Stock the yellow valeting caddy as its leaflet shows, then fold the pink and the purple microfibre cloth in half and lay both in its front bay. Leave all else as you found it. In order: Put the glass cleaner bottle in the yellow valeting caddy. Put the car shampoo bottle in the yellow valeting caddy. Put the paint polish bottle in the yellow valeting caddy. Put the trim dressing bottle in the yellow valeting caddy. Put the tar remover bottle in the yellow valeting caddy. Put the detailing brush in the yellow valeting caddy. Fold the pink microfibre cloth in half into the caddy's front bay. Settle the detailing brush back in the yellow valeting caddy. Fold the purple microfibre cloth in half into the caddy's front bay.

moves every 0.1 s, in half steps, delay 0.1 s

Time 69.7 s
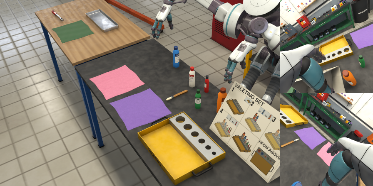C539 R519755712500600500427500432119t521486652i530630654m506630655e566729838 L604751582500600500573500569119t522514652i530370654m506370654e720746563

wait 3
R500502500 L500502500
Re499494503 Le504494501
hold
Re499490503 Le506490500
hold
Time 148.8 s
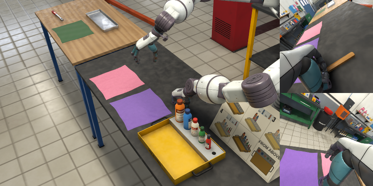C539 R490748621502600508400501505069t521513653i530602655m505603654e581691712 L534825607500600500575500434001t524458633i527427635m509446585e605718503

L502480499i501505498m500500496
L499466498499500504500e503478491
L501454496496498508500m500500497
L502434487493498511500
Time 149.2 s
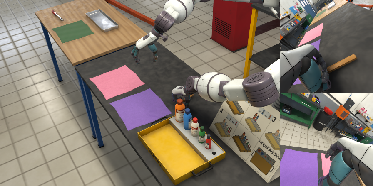C539 R490748621502600508400501505069t521513653i530602655m505603654e581691712 L534818606497600499576501434001t524458633i528428635m509446581e606714501

L503414476490498516500t501495498m500499498
L505408463488498521500e532460456
L505410450486498523500e537460452
L506414441487498525500e544464448
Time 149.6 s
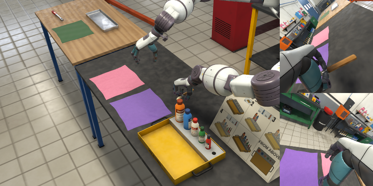C539 R490747621502600508400501505069t521513653i530602655m505603654e581691712 L534799598482598490576507435001t524458633i528428635m509445579e613706491

L507420435486498528500e548472447
L505426431484498530500e553478448
L507432429483498531500e555486449
L509440430483500533500e559492450
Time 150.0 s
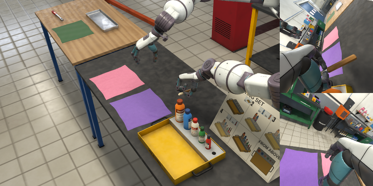C539 R490748621502600508400501505069t521513653i530602655m505603654e581691712 L535782583462590479574517435001t524458633i528428635m509445579e625702479

L510448432483500533500e559500454
L508454432481502533500e561504455
L508460434481504533500e563508459
L511464436483504533500e567512460
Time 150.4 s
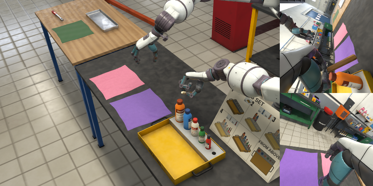C539 R490748621502600508400501505069t521513653i530602655m505603654e581691712 L536770568441574469568526431001t524458633i528428635m509445579e639702470

L510468434483506533500e571514460
L510472434483508533500e576514461
L510474434483510533500e578514462
L508474432483512533500e583512465
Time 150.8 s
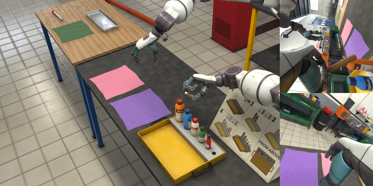C539 R490748621502600508400501505069t521513653i530602655m505603654e581691712 L538761552421551465555532423001t524458633i528428635m509445579e655704461

L509480430485514532500e586512468
L510480427484516530500
L513486429484520528500
L512486431485520526500
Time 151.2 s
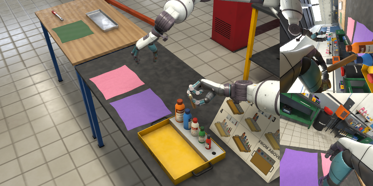C539 R490748621502600508400501505069t521513653i530602655m505603654e581691712 L540756539410531470539533414001t524458633i528428635m509445579e675706455

L510490434488520521500
L510494440488520516500
L511496444488520514500t502495498i500505498m500499499
L510498446488518514500
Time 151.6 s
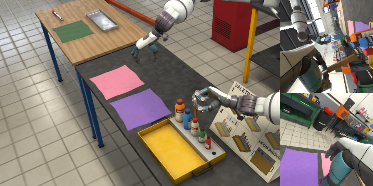C539 R490748621502600508400501505069t521513653i530602655m505603654e581691712 L543753525402514483520528406001t524458633i527428635m509444579e689706453

L510500446489518512500
L513504448490520509500
L515506447490520509500
L518512446488522510500
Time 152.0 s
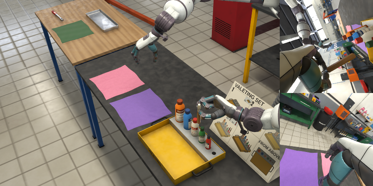C539 R490748621502600508400501505069t521513653i530602655m505603654e581691712 L546753515400507495506522403002t525458633i527428635m509444578e696704452

L525526440487528511500
L533546445486532509500
L540566460485534505500
L541578483485534505500
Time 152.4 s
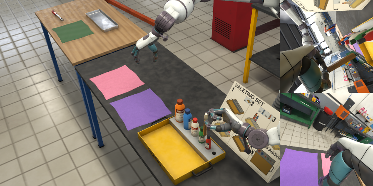C539 R490748621502600508400501505069t521513653i530602655m505603654e581691712 L553762505401501517483511402002t525458633i527428635m509444578e698704452

L538588507485534505500
L530582522487530504500
L520562523490522501500e459510505
L510538518494514500500
